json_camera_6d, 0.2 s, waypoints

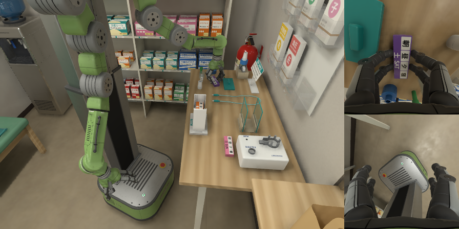R -246 348 986, 28 63 72, -85 51 -11, 126, tips 18 -74 147, 18 74 147, -18 74 147, -18 -74 147. L 282 -231 1360, 3 76 65, -98 15 -13, 34, tips 18 25 147, 18 -25 146, -18 -25 146, -18 24 147. Base. Camera 1508, -3 -75 -66
{"right": {"position": [-0.246, 0.348, 0.986], "rotation": [0.435, 0.586, -0.684, -0.855, 0.507, -0.109], "gripper": 0.126, "thumb": [0.018, -0.074, 0.147], "index": [0.018, 0.074, 0.147], "middle": [-0.018, 0.074, 0.147], "ring": [-0.018, -0.074, 0.147]}, "left": {"position": [0.282, -0.231, 1.360], "rotation": [0.192, 0.638, -0.746, -0.981, 0.146, -0.128], "gripper": 0.034, "thumb": [0.018, 0.025, 0.147], "index": [0.018, -0.025, 0.146], "middle": [-0.018, -0.025, 0.146], "ring": [-0.018, 0.024, 0.147]}, "base": [0.000, 0.000, 0.000]}

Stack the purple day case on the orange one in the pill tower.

{"right": {"position": [-0.246, 0.348, 0.986], "rotation": [0.435, 0.587, -0.683, -0.855, 0.508, -0.108], "gripper": 0.126, "thumb": [0.018, -0.074, 0.147], "index": [0.018, 0.074, 0.147], "middle": [-0.018, 0.074, 0.147], "ring": [-0.018, -0.074, 0.147]}, "left": {"position": [0.282, -0.231, 1.360], "rotation": [0.192, 0.638, -0.746, -0.981, 0.147, -0.127], "gripper": 0.016, "thumb": [0.018, 0.012, 0.142], "index": [0.018, -0.003, 0.139], "middle": [-0.018, -0.004, 0.139], "ring": [-0.018, 0.003, 0.139]}, "base": [0.000, 0.000, 0.000]}
